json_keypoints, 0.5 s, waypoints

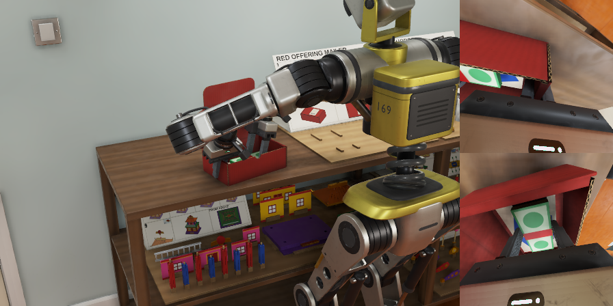R 454 138 43, -3 26 -97, -99 -12 0, 58. L 433 281 23, 34 4 -94, -12 99 0, 9. Base. Camera -946 897 718, 83 -40 -38, -45 -89 -4
{"right": {"points": [457.7, 106.9, 159.4, 492.5, 142.2, 43.4, 415.3, 133.1, 43.5]}, "left": {"points": [392.3, 275.7, 136.2, 431.5, 295.1, 23.5, 435.0, 266.2, 23.5]}, "base": [0.0, 0.0, 0.000]}

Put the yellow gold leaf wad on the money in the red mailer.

{"right": {"points": [458.4, 106.9, 154.0, 500.2, 143.0, 38.0, 408.8, 132.2, 38.2]}, "left": {"points": [392.9, 275.6, 135.3, 432.3, 290.7, 22.5, 434.7, 270.8, 22.5]}, "base": [-0.2, 0.0, 0.000]}
